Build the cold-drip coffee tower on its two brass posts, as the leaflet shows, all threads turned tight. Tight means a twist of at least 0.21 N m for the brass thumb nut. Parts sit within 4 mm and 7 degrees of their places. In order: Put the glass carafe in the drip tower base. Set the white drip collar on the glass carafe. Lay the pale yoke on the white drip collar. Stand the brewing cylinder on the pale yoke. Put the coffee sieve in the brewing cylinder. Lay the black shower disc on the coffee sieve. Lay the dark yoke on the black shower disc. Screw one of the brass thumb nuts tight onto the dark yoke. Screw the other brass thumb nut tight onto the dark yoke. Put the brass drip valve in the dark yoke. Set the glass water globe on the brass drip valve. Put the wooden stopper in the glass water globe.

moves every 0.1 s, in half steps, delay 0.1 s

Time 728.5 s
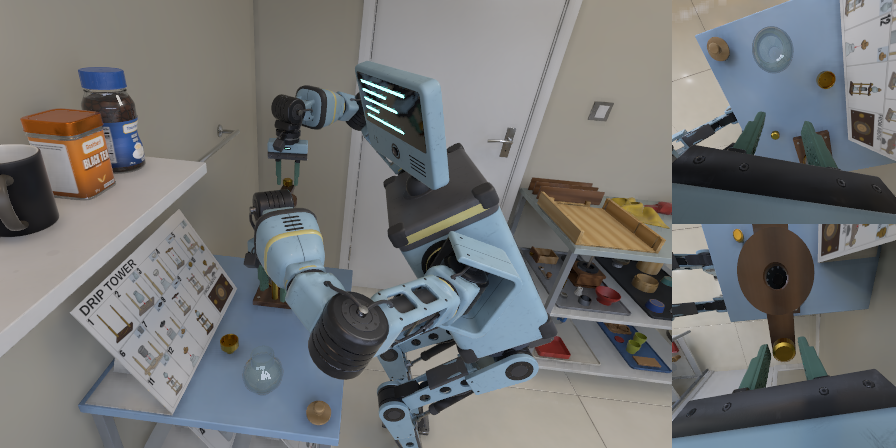C529 R473611504500600502400500494039e525567559 L475641411500600499417501556051e512602346

R499500503500394500500
R500500500500390500500
R500500500499390498500
R500500500499392498500
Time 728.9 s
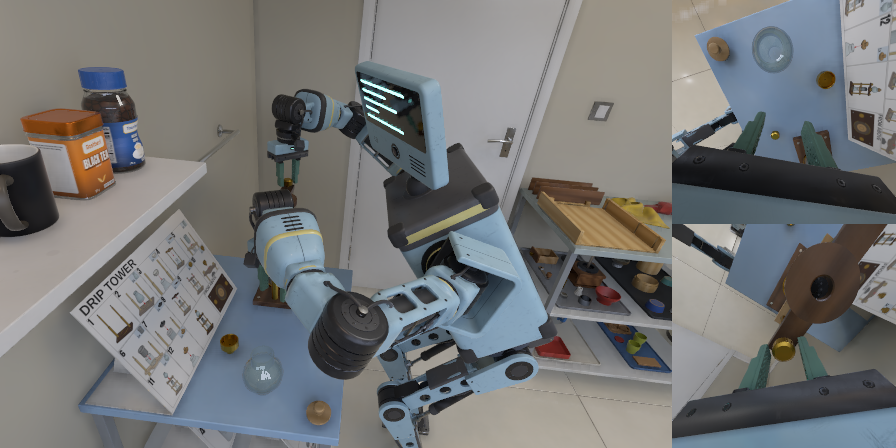C529 R473611504499600501430500428039e520575562 L475641411500600499417501556051e512602346

R500500500500394500500
R500500500500396500500e494510501
R500500500502394499500
R500500500500392500500e493510499
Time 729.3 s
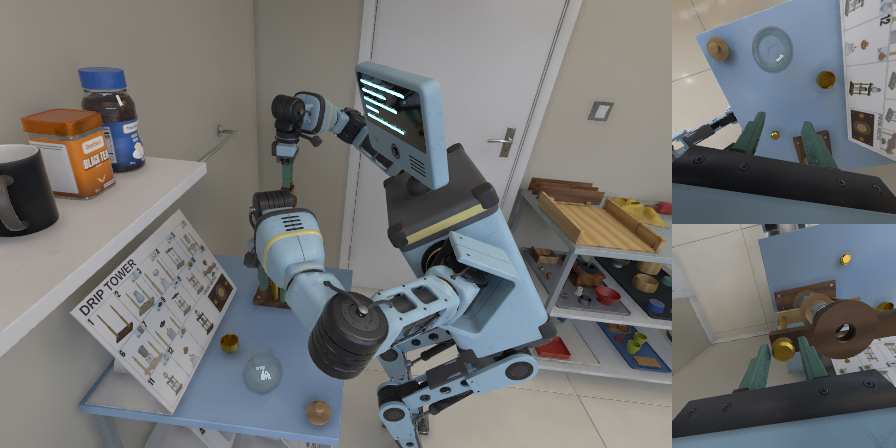C529 R473611504500600501505501400039e518579562 L475641411500600499417501556051e512602346

R500502500499390498500
R501500502500390500500
R500500500500392500500
R500500500502392499500
